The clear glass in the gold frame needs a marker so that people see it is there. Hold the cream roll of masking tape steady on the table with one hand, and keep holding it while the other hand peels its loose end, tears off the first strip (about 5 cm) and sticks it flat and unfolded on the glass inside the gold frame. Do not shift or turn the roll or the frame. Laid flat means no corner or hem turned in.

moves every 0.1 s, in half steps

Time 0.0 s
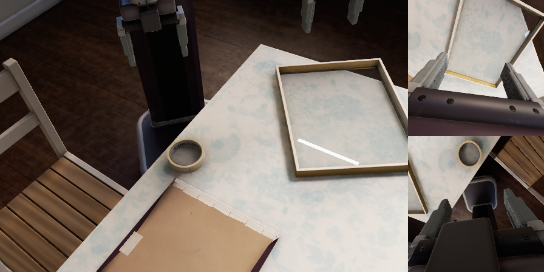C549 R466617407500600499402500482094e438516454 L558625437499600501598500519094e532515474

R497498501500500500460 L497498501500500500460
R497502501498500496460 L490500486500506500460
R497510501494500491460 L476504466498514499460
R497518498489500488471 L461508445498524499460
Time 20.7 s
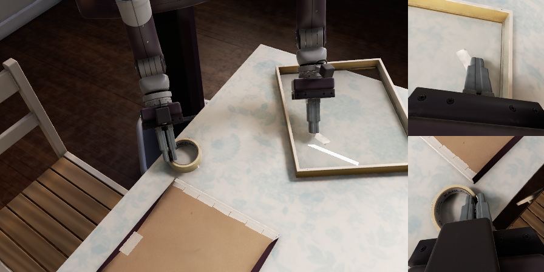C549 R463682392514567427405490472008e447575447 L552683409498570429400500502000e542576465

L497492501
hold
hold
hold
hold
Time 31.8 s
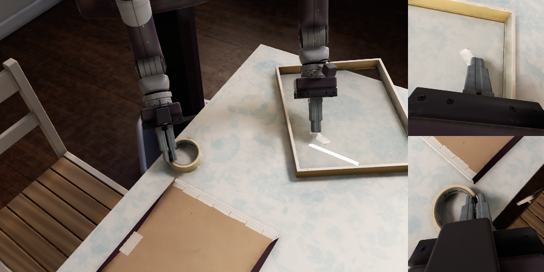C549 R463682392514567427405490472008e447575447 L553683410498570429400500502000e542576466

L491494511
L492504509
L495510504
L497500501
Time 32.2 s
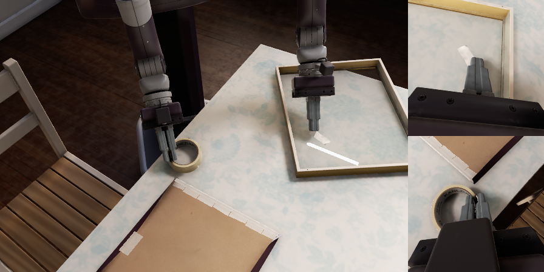C549 R463682392514567427405490472008e447575447 L552683411498570429400500502000e542576467

L500494500
L514492481
L527494465
L519504474
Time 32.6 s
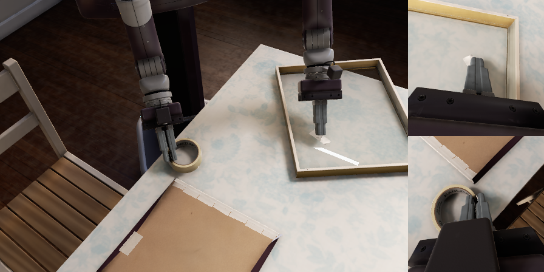C549 R463682392514567427405490472008e447575447 L556683406498571429400500502000e543576466

L506510494
L499500502
L499494502
L504492493
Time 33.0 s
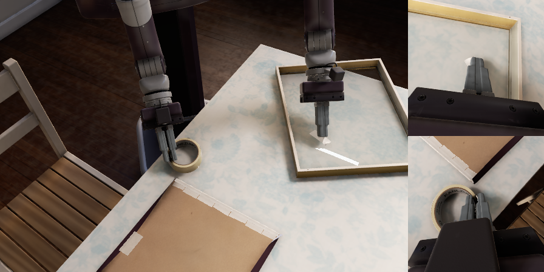C549 R463682392514567427405490472008e447575447 L556683406498570429400499502000e543577466

L509494489
L505504492
L502510497
L499500502
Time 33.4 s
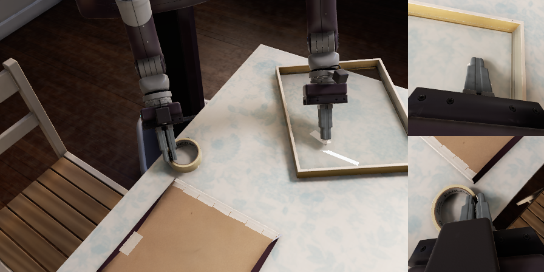C549 R463682392514567427405490472008e447575447 L558683404498570429400500502000e544578465

L496490502
L487474506
L474458512
L453450515
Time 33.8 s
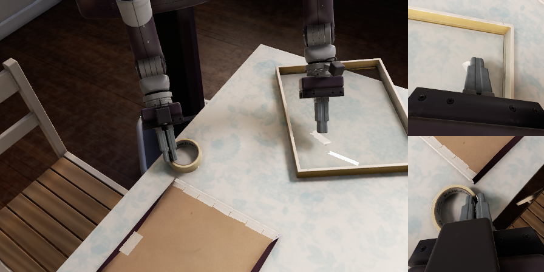C549 R463682392514567427405489472008e447575447 L554677406498570429400500502000e542573466

L434452515
L420466511
L415480508
Re501500498 L429490508e450490504
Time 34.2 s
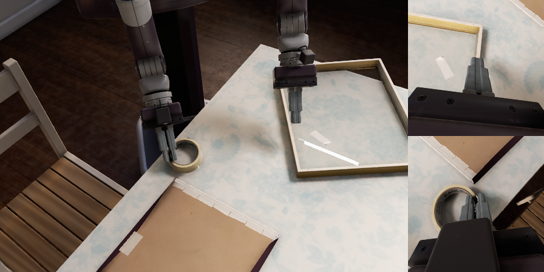C549 R463682392514567427405490472008e447575447 L538671408499571429400500502000e531564466

L449494506
L472494504
hold
hold
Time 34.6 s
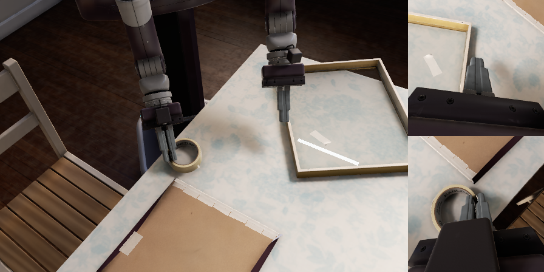C549 R463682392514567427405490472008e448575446 L533671408499571429400500502000e525563467

hold
hold
hold
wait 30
L519502488
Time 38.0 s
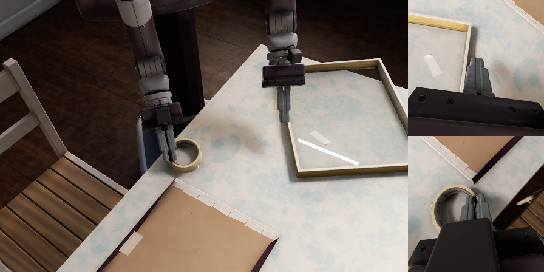C549 R463682392514567427405490472008e448575446 L533671408498571429400500502000e525563467

L542504474
L563508466
L575514462
L579524467
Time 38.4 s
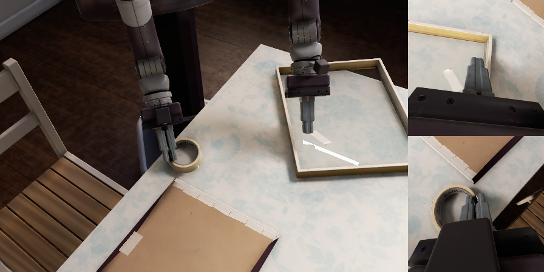C549 R463682392514567427405490472008e448575446 L545673401498571429400499502000e533568465

L575534478
L555536492
L529532502
L512522507
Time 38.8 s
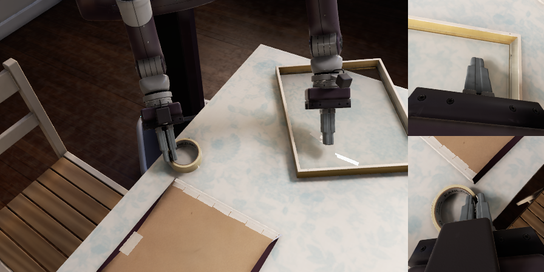C549 R463682392514567427405489472008e448575446 L558682398498571429400499502000e541578464

L502514513
L498510511
L499508506
L497500505
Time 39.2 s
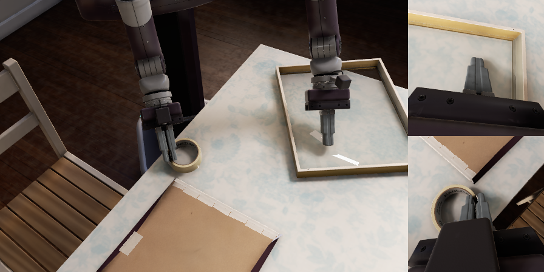C549 R463682392514567427405490472008e448575446 L558683399498570429400500502000e542580464

L496494507
L497500508
L499506506
L499500506
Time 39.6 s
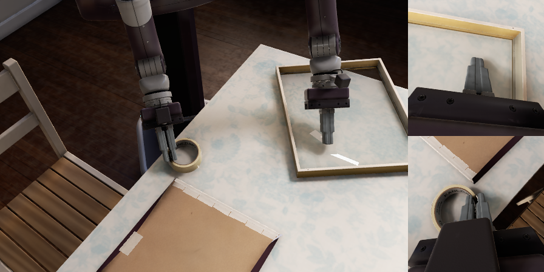C549 R463682392514567427405490472008e448575446 L558683400498570429400500502000e542580465

L497492505
L498490503
hold
hold
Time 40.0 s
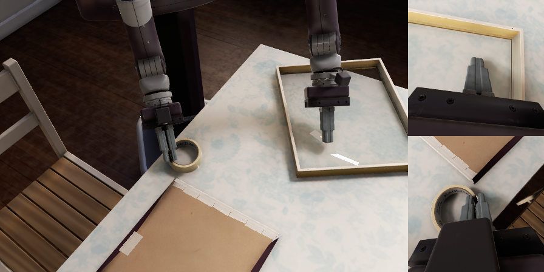C549 R463682392514567427405490472008e448575446 L558682401498570429400500502000e542578465

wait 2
L494484510500500500540
L489470521500500500540
L486460534500500500540
L486456541500502500531
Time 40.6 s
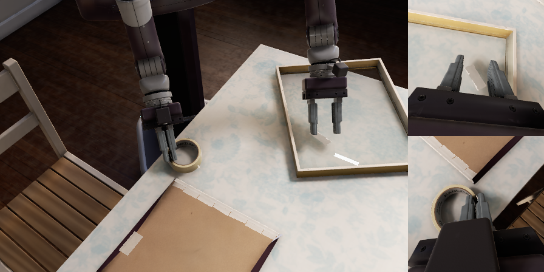C549 R463682392514567427405490472008e448575446 L556677405498570429400500502042e541572468

L488456546
L491460549
L497470543
L497478531
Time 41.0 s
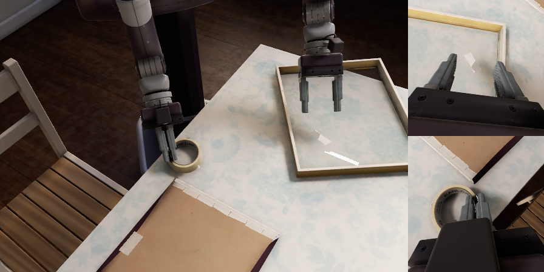C549 R463682392514567427405490472008e448575446 L555669415498570429400500503064e540563474

L498488518
hold
hold
hold
hold
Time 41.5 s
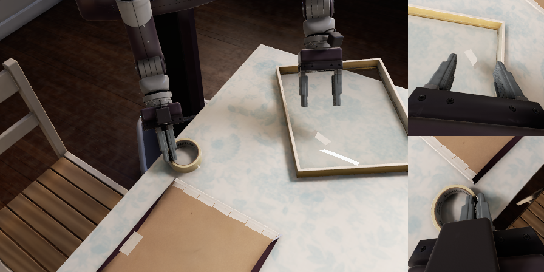C549 R463682392514567427405490472008e448575446 L555668417498570429400499503064e541562476

hold
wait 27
R497498501500500500518
hold
hold
